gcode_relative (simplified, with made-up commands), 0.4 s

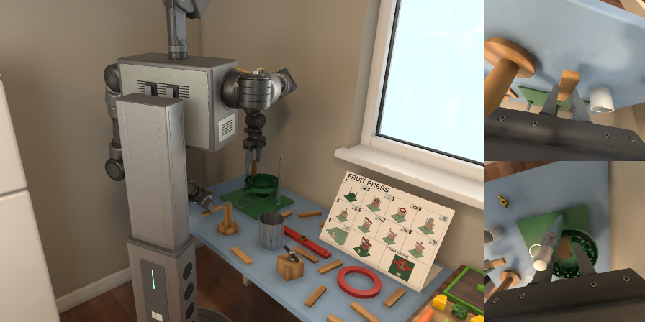R 564 -57 943, 0 1 -100, 92 -40 0, 39. L 257 16 815, 57 -23 -79, 37 93 -1, 23. Base. Camera -985 -715 1667, 83 39 -40, 43 -90 1

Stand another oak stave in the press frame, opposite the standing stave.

T1 G91 G1 X-2.2 Y0.1 Z26.9 A0.1 B0.4 C0.6 S38.7
T2 G91 G1 X36.3 Y-2.3 Z55.7 A-6.1 B-7.8 C-8.7 S0.3
